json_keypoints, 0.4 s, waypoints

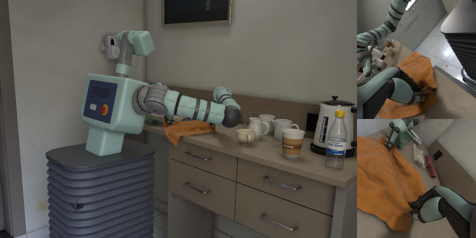R 553 -151 872, 1 -1 -100, 49 87 0, 0, tips 13 35 105, 21 43 106, 3 41 105. L 434 67 862, 0 0 -100, 6 100 0, 0, tips 12 -31 106, 17 -41 105, 3 -41 106. Base. Camera -782 -1291 1259, 68 71 -20, 73 -69 2
{"right": {"points": [551.7, -150.4, 991.7, 548.3, -159.9, 871.7, 558.2, -142.5, 871.7], "thumb": [13.1, 34.9, 104.6], "index": [21.0, 42.7, 105.7], "middle": [2.8, 40.9, 104.9]}, "left": {"points": [434.2, 66.3, 981.6, 434.6, 76.8, 861.7, 433.3, 56.8, 861.6], "thumb": [11.9, -31.0, 105.5], "index": [16.8, -41.4, 105.2], "middle": [3.0, -40.8, 105.7]}, "base": [0.0, 0.0, 0.000]}

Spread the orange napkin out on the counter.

{"right": {"points": [583.8, -141.4, 992.6, 584.8, -152.7, 872.7, 591.3, -133.8, 872.7], "thumb": [14.1, 51.8, 98.6], "index": [16.1, 30.7, 100.8], "middle": [3.8, 35.9, 102.9]}, "left": {"points": [436.1, 58.0, 981.7, 435.9, 68.0, 861.7, 435.3, 47.6, 861.7], "thumb": [14.2, -50.6, 98.3], "index": [16.4, -29.7, 100.3], "middle": [3.9, -34.9, 102.7]}, "base": [0.0, -0.1, 0.000]}
